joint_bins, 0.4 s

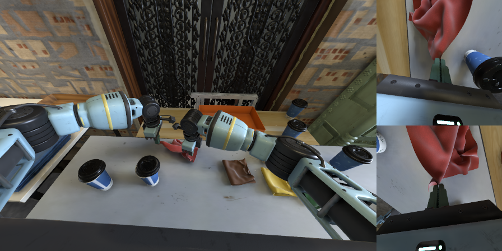R joints 87 7 -81 76 66 -90 -5, 501 8 105, 0 0 -100, 95 -32 0, 2. L joints 104 31 -100 84 87 -77 -40, 541 179 132, -1 1 -100, -100 5 1, 2. Torso joints 461. Base. Head 3 45. Camera 161 4 630, 71 4 -71, 5 -100 0

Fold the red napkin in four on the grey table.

147 145 139 134 145 113 90 10 143 113 132 120 140 116 136 13 128 128 128 128 128 128
